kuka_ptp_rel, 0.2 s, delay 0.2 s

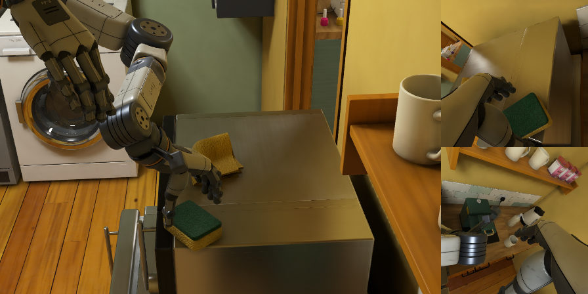R joints 110 13 -83 100 -106 96 -95, 436 43 327, 0 0 -100, 100 0 0, 96, tips 15 -12 123, 21 106 124, 4 106 125, -13 107 122, -28 104 102. L joints 62 30 -76 86 39 -113 131, 475 208 62, 1 0 -100, -12 -99 0, 86, tips 15 4 124, 21 -97 125, 4 -98 126, -12 -98 122, -28 -98 106. Torso joints 927. Camera 1088 -380 700, -58 63 -52, 74 67 -2

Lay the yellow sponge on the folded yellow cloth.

R: PTP_REL {A1 0.01, A2 -0.07, A3 -0.01, A4 -0.04, A5 0.00, A6 0.01, A7 0.02}
L: PTP_REL {A1 -1.49, A2 -0.63, A3 -0.47, A4 -1.99, A5 -1.19, A6 2.16, A7 0.13}
L: GRIP(85.9)
